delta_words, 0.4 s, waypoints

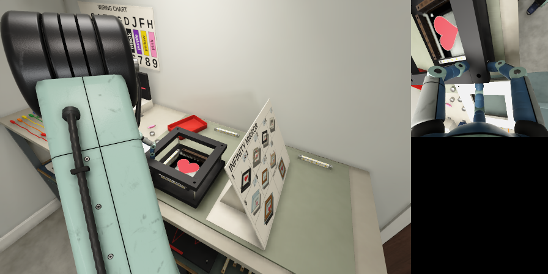R -203 488 494, 33 94 10, -90 34 -27, 34, tips 0 -28 147, 20 12 145, -21 12 145. Base. Camera 1445, 2 61 79, 100 -3 0

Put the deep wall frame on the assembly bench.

R left 5 up 11 near 1 tipnear 1 ccw 7 close 15t500537478i462476469m538477469 B500500500
